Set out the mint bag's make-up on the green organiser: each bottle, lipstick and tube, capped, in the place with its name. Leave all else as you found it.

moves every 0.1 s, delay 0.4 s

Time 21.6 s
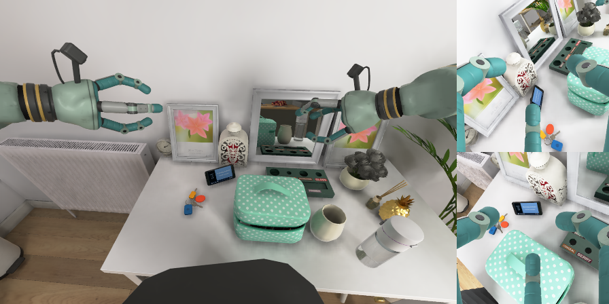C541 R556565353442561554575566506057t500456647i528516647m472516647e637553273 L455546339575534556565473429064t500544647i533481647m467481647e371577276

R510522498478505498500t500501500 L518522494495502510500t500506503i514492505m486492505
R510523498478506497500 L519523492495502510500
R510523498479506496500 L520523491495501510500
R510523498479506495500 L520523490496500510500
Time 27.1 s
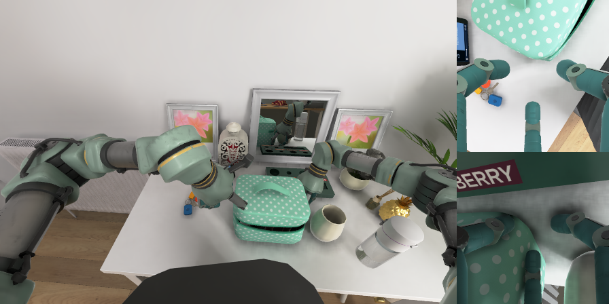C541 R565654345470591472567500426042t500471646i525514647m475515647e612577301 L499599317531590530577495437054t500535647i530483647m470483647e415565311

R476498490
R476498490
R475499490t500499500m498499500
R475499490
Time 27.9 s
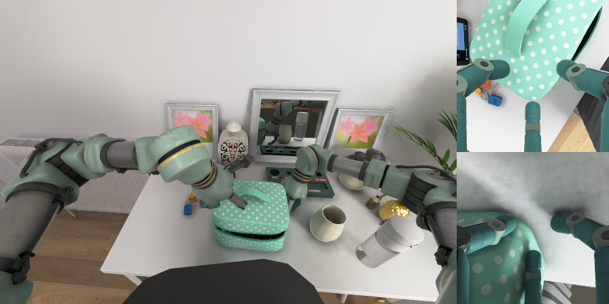C541 R549654339470591472567500426042t500471647i525514647m475515647e609579303 L499599317531590530577495437054t500535647i530483647m470483647e415565311

R479498491t500499500
R491495496
R506490501t500500501i499500500m500499500
R517481506501504499500
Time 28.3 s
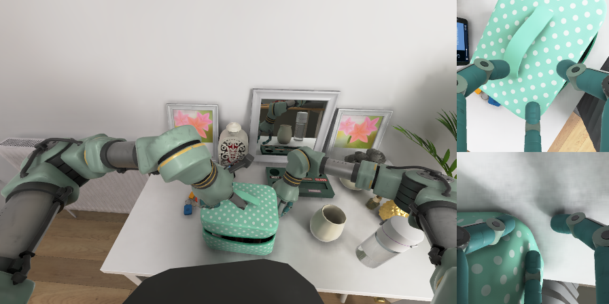C541 R539654336470591472567500426043t500471647i525514647m474515646e606581305 L499599317531590530577495437054t500535647i530483647m470483647e415565311

R518472506502507497500t500501500m501500500
R515462504504512496500m501500500
R511454502505516495500
R509450500506519494500
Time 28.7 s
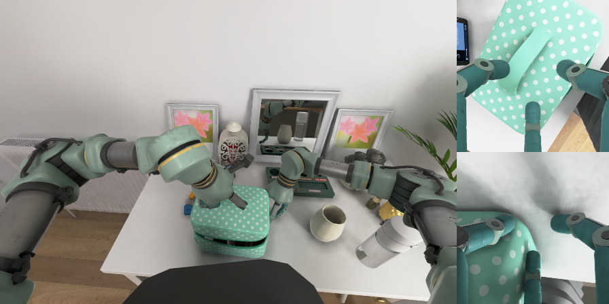C541 R537653335470591472567500426043t500470647i525514647m474515646e606581305 L499599317531590530577495437054t500535647i530483647m470483647e415565311

R507450498506519494500t500501500m501500500
R506453496506519493500
R505458493506519494500
R504463490506520494500
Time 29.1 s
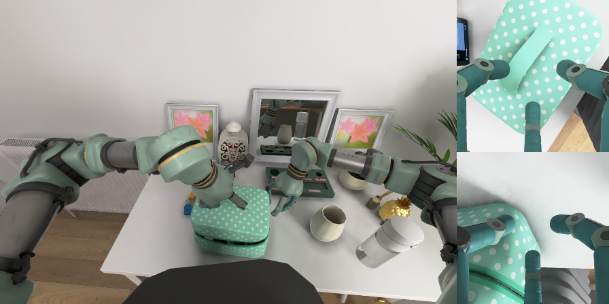C541 R543642337471593480557500418041t500471647i525514647m475514646e612574302 L499599317531590530577495437054t500535647i530483647m470483647e415565311

R503468487506520494500
R502470486506520493500
R502470486506519493500
R502470486506519494500e500481501
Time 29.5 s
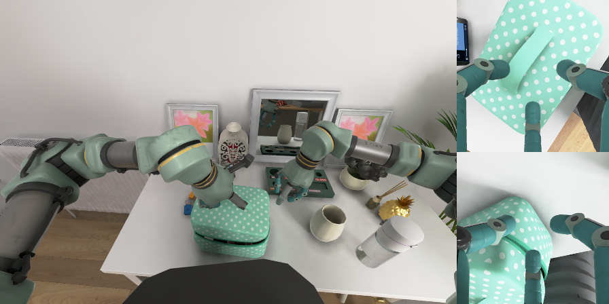C541 R545625337475597494536503407040t500472647i525514647m476514646e617566299 L499599317531590530577495437054t500535647i530483647m470483647e415565312

R502471486506520494500
R502471486506520494500
R501471486506520493500
R501472487506518494500
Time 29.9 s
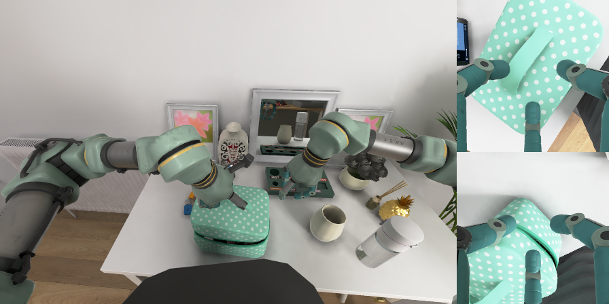C541 R547614333483598507513509401040t500472647i525514647m476514646e620560297 L499599317531590530577495437054t500535647i530483647m470483647e415565312

R501475488505516494500
R501479490504513496500
R500484492503510496500
R500490495502506498500
